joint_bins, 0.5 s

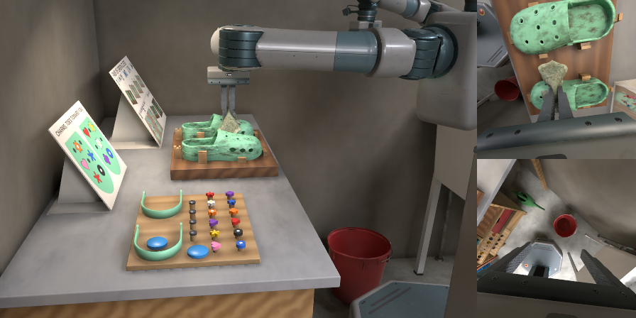R joints 99 33 -78 115 -76 102 -96, 507 -124 248, 0 0 -100, 0 -100 0, 128. L joints 97 65 -97 102 -88 81 6, 600 426 120, 11 -6 -99, 51 86 0, 9. Torso joints 650. Base. Camera -581 1276 501, 75 -57 -34, -60 -80 0

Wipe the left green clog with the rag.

128 128 128 128 128 128 128 255 122 95 127 139 129 140 171 9 128 128 128 128
